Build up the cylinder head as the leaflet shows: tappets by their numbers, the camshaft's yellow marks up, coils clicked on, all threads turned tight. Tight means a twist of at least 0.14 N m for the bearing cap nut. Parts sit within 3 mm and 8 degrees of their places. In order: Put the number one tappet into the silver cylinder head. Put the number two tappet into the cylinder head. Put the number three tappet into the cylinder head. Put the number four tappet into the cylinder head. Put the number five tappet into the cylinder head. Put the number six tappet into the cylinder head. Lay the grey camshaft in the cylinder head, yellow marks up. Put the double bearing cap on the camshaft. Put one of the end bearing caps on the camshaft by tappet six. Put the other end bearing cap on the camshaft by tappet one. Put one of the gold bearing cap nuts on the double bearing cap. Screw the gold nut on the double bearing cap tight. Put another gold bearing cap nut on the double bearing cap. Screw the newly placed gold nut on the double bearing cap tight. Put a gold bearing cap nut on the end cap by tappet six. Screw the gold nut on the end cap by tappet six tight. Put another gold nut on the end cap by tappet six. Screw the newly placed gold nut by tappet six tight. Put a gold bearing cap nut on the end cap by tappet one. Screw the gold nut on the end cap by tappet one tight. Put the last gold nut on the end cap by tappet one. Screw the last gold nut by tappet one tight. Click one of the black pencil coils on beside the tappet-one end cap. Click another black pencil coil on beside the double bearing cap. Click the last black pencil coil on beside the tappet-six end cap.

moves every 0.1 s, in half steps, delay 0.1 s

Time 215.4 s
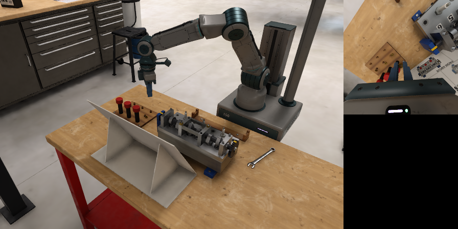C536 R473654500500600500525500403012e557570488

R529490472500424500500
R529490472500424500500
R529490472500424500500e526480517
R529490472500424500500
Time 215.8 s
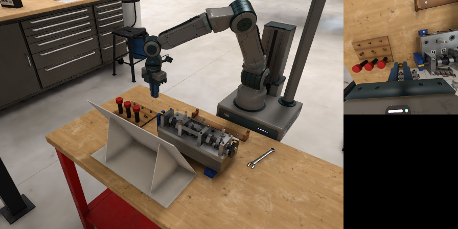C536 R481651493499600500578500438012e563564493

R527490471502424499500
R529490472500424497500
R529490472499424498500
R529490472500424500500
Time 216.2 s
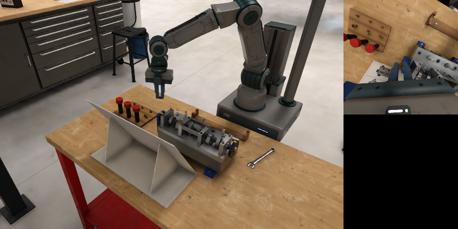C536 R487649487500600500600500491012e568560497

R529490472500424500500
R529490472500424500500
R529492472499426498500e518490511
R529496472499426498500
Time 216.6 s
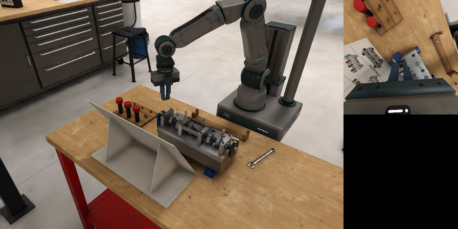C536 R493647481500600500588501547012e572557502

R526502472500430500500
R518518481500450500500
R511532491500472500500
R503526497
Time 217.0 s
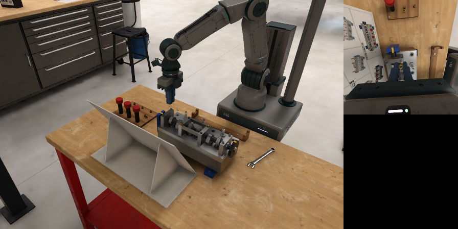C536 R498649476500600500560500580012e574556503

hold
R501500502500500500500
hold
hold
hold
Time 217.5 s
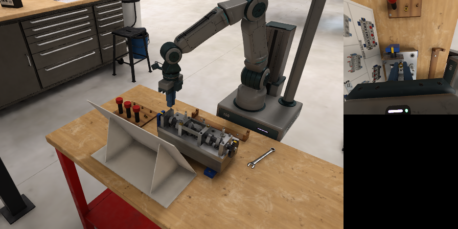C536 R498651476500600500558500582012e574556503

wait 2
R500508500
R500516500
R500518500
R500516500
R500514500
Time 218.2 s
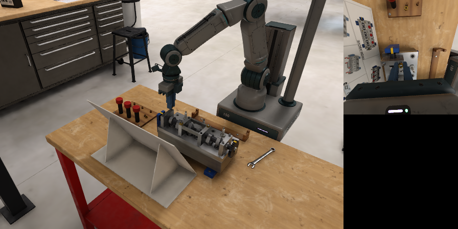C536 R498654476500600500558500582012e573557502

R500512500
hold
hold
R500504500500530500500
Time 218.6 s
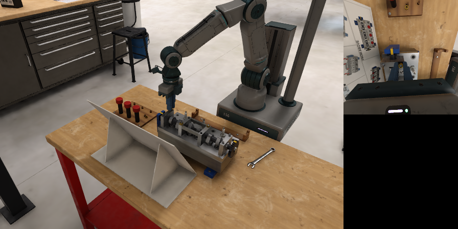C536 R498656476500600499558501582012e572557501

R501504502500562500500
R501502502500590500500
R501502502500608500500e512506474
R501502502500616500500
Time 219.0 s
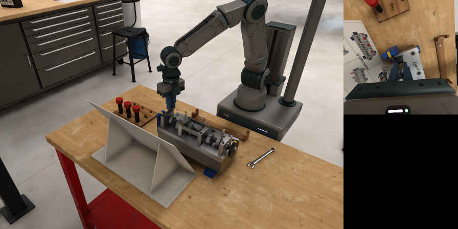C536 R498656476500600499580501561012e573557500

R502502499500618500500
R502502499500620500500
R502502499500618500500
R500502500500618500500e514512464
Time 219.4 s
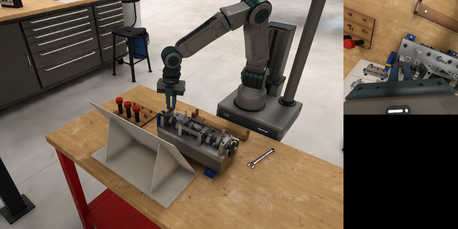C536 R499656476500600499594500467012e576559494

R500502500500618500500
R500500500500618500500
R500500500500618500500
R500500500501618502500e514522453
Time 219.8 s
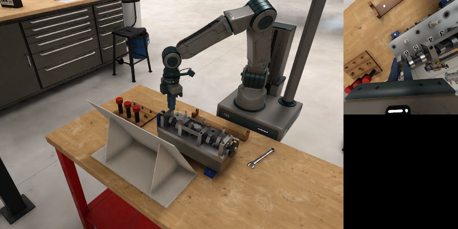C536 R499656476500600499534499406012e578561487

R500500500501618502500
R499500498500618500500
R500500500500618500500e512532447
R500498500500618503500
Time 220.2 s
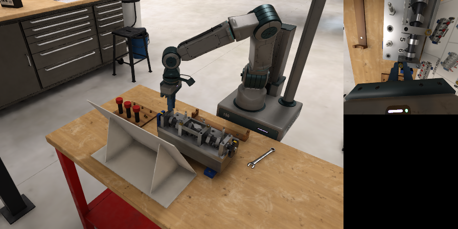C536 R499656476500600500448500414012e581566478

R500498500501616502500
R500498500500616500500e508544448
R500498500498618501500
R500498500500618500500
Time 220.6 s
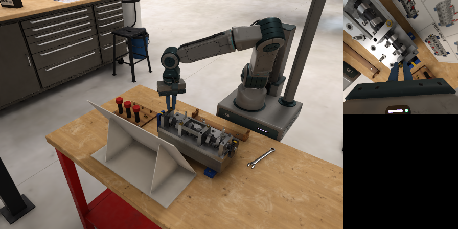C536 R498657476500600500401500486012e583575466

R500498500500616500500e502550453
R500498500498616501500
R500496500498612501500
R500496500500584500500
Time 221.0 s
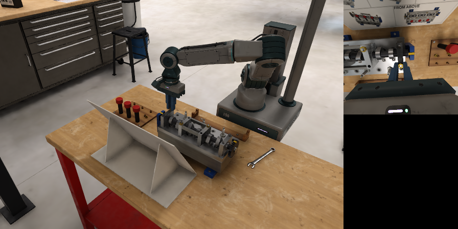C536 R498657476500600500419501559012e584585456

R500496500500550500511
R502496499500522500500
hold
hold
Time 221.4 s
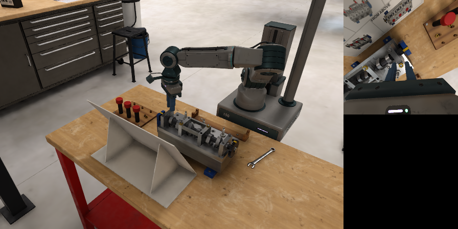C536 R498656476500600499462501593023e583590453

hold
hold
R498500501500458500500e501488507
R500500500500414500500
R501498502500394500500
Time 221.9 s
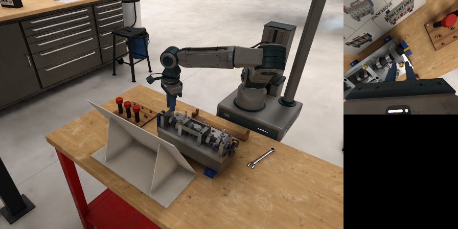C536 R498656475500600500451500587023e584589454

R501498502501386502500e503454540
R501500502503382500500
R501502502502382499500
R498500501499382498500e494454548
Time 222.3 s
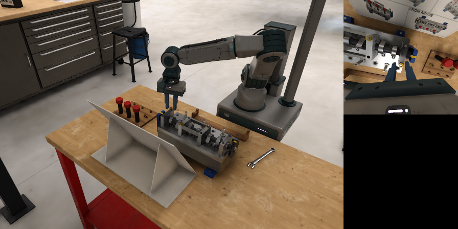C536 R499656476500600500402500521023e584579462

R498500501500382500500
R502500499502384499500
R501500502502384499500
R500500503500382500500e488470547
